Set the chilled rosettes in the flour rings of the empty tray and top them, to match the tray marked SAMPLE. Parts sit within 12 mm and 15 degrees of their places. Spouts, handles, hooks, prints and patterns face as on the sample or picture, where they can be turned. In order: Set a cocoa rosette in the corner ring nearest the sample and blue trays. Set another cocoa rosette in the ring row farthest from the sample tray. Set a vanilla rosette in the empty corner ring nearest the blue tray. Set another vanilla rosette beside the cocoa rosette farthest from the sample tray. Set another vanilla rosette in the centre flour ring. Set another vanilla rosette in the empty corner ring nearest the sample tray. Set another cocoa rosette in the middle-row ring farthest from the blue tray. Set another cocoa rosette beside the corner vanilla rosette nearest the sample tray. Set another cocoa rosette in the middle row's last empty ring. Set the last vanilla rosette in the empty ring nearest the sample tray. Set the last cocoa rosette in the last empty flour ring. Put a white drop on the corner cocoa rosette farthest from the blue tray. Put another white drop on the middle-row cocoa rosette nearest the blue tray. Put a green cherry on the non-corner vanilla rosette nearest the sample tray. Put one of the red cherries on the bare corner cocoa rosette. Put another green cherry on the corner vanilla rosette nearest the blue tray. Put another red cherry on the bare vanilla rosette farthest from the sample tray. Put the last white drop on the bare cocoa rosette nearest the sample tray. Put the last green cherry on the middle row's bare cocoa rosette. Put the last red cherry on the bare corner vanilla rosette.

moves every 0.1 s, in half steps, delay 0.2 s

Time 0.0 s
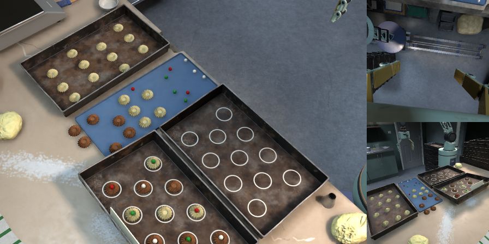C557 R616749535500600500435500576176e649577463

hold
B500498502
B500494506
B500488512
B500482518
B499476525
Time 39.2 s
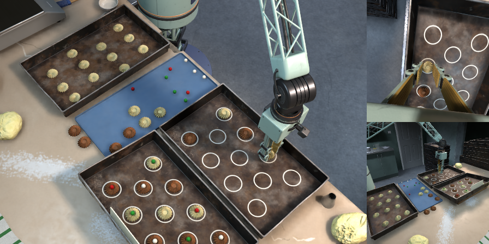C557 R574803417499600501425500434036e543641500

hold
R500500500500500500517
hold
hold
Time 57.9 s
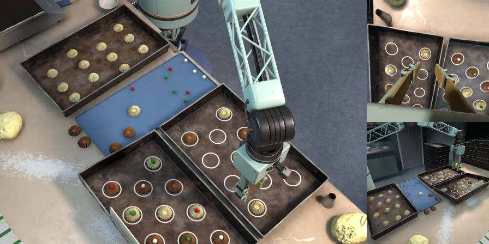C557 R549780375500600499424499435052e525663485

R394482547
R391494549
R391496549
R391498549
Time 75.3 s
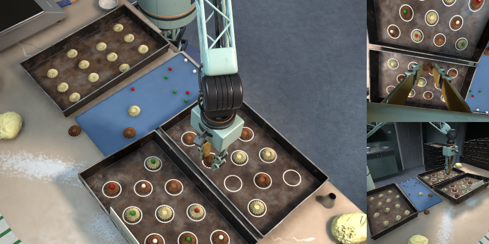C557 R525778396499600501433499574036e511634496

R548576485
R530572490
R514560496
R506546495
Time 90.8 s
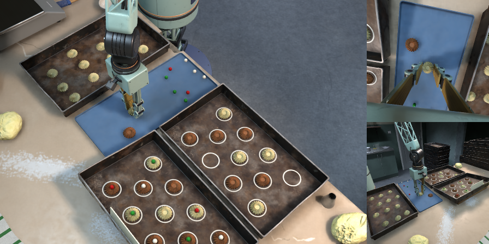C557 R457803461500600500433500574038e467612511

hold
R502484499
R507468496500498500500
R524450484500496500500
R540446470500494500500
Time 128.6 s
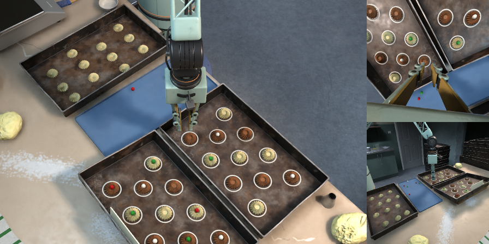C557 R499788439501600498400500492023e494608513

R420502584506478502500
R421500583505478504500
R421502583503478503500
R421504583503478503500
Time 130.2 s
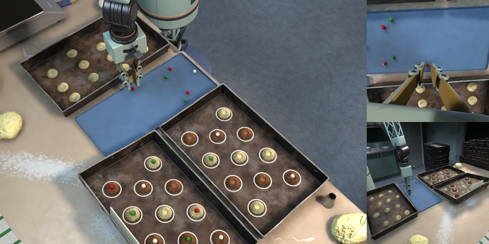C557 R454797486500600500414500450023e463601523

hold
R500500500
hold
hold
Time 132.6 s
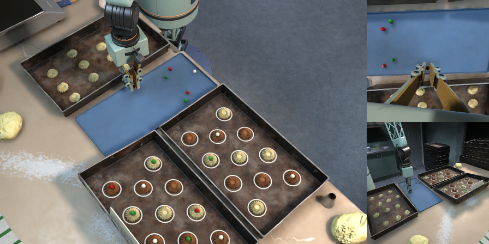C557 R457795482500600500414500450013e467599523

R580478422
R583486419
R583494419
R583498419
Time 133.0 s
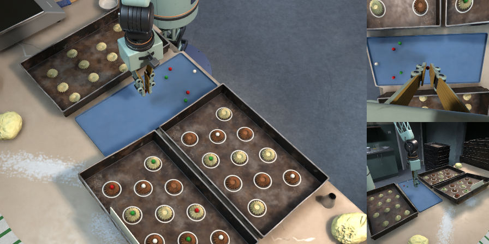C557 R472788468499600501414500450013e480600521

R583502419
R581502418
R581508420
R578514423
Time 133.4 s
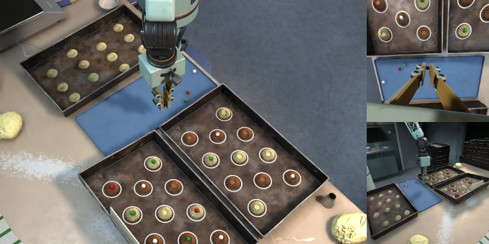C557 R489787451499600502414500450013e491606515

R566528434
R554536447
R536542465
R522542477
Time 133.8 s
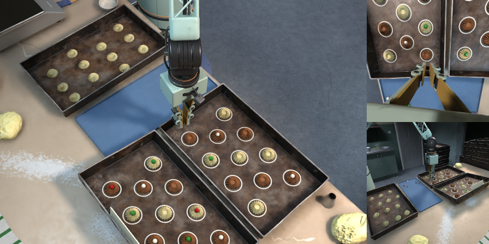C557 R504791436499600502414500450013e500615507

R508534488
R503526497
R502514501
R500508500
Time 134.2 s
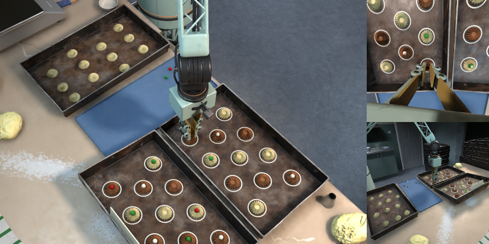C557 R508798432499600502414500450013e502620503

hold
hold
hold
R500500500500500500507
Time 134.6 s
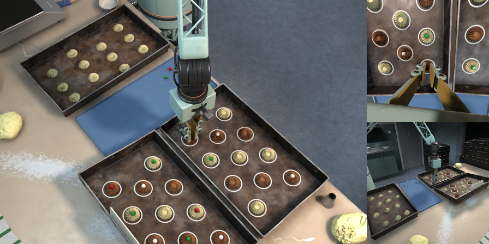C557 R508800432500600500414500450013e502621503

hold
hold
hold
hold
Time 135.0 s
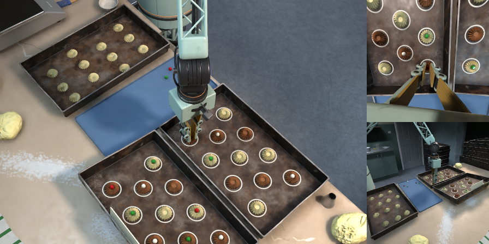C557 R508800432500600500414500450020e502621503

hold
R499488504
R497472510
R489458528
R483454549500500500503
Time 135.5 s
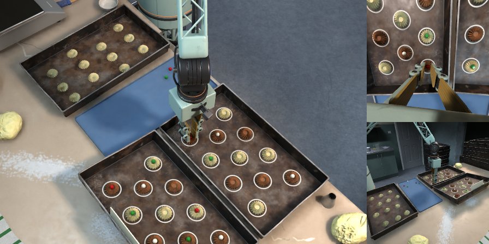C557 R508799432500600500414500450020e502621503

R475462574
R471468589
R466480598
R465488602
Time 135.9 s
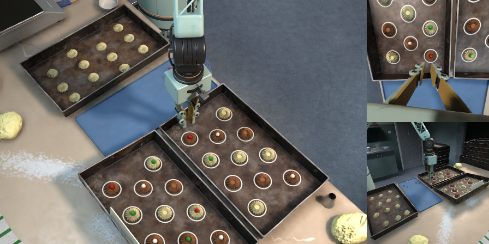C557 R504790444500600499414500450023e500610511

R464494604
R464498604
R464502604
R467506603
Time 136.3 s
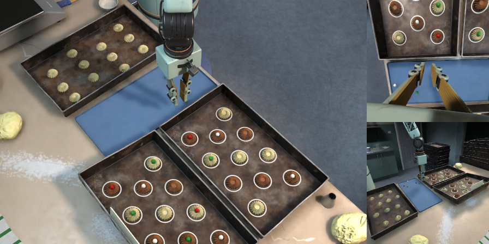C557 R497788465501600498414500450023e495600520

R468510599
R468514591
R472518579
R478522566
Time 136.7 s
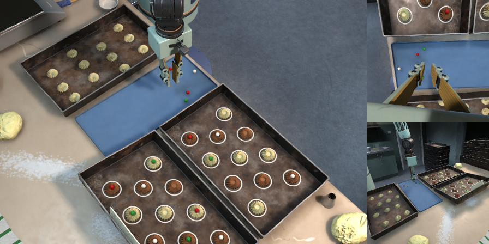C557 R490789486501600498414500450023e490594527

R485526548
R490526533
R495522517
R497518510
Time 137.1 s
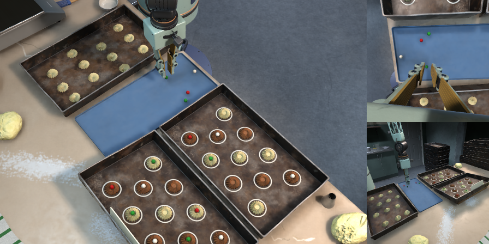C557 R485794499500600499414500450023e486595526

R499512504
R500508500
hold
hold
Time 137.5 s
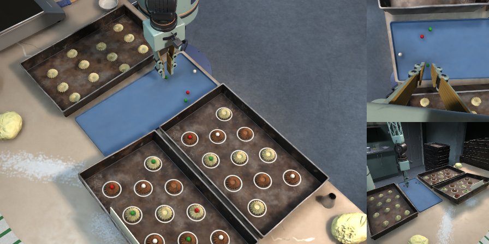C557 R485797500500600500414500450023e486597524

R498500499
hold
hold
hold
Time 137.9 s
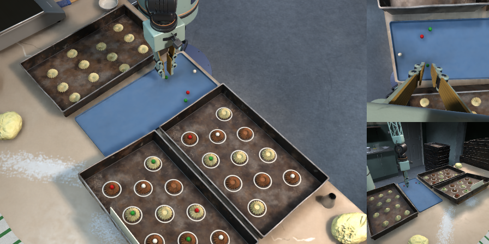C557 R485797500500600500414500449023e486597523

R500514500
R500526500
R500528500
R499520502
R500510500
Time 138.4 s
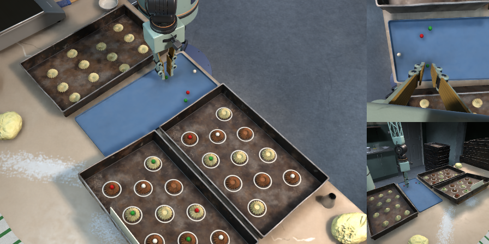C557 R485801500500600500414500450023e486600520

hold
hold
R500500500500500500489
R500500500
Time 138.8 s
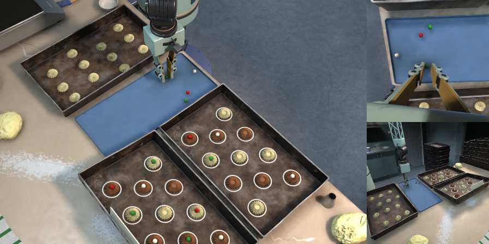C557 R485803500500600500414500450023e486601519

hold
hold
hold
hold
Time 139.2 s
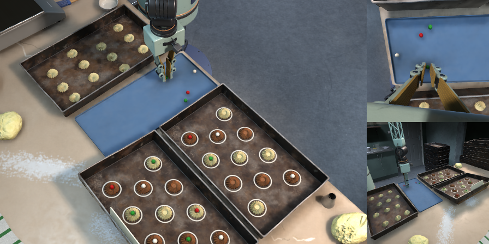C557 R485802500500600500414500450013e486601519

R502486499
R506470495
R519452487
R535448475
R557452457
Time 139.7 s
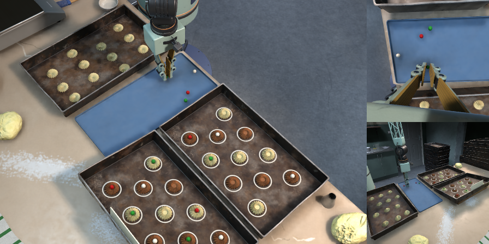C557 R486798499500600500414500450013e487597523

R573462447
R584474436
R587484434
R587494434
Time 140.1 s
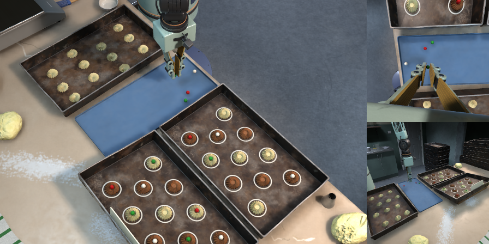C557 R498789490499600501414500450013e498593528

R587498434
R589500435
R587504434
R584512438
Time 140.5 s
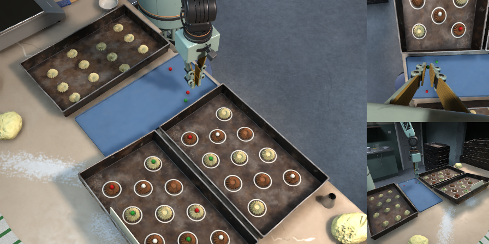C557 R514787478499600501414500450013e507596526

R578520442
R565532453
R550538461
R532540476
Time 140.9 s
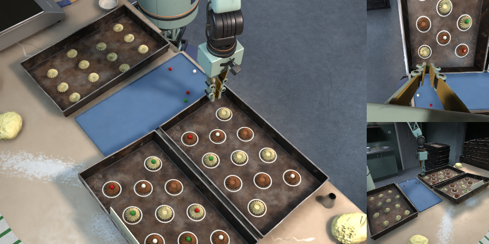C557 R532790464499600502414500450013e520604520

R519538487
R506530494
R501522496
R500514500
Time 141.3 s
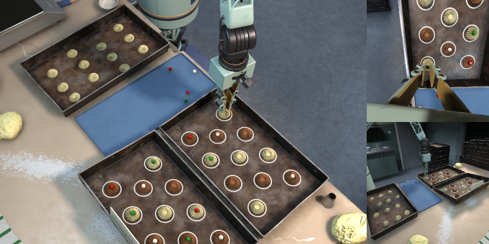C557 R539798459499600501414500450013e524611515

hold
R500502500
hold
hold
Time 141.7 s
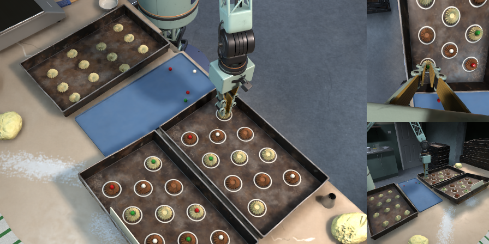C557 R539800459500600501414500449013e524612514

R500502500500500500507
hold
R500500500
hold
